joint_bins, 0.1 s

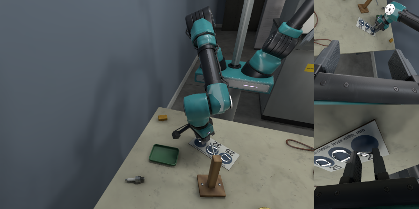R joints -16 65 66 -8 63 -122, 722 -27 32, -21 15 -97, -58 -82 0, 24. L joints 2 -4 126 59 16 118, 473 269 338, 76 -40 -52, -19 -89 41, 94. Camera 1189 54 563, -68 -41 -61, -46 88 -8

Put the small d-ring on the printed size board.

128 129 128 128 127 128 0 128 128 128 128 128 128 255
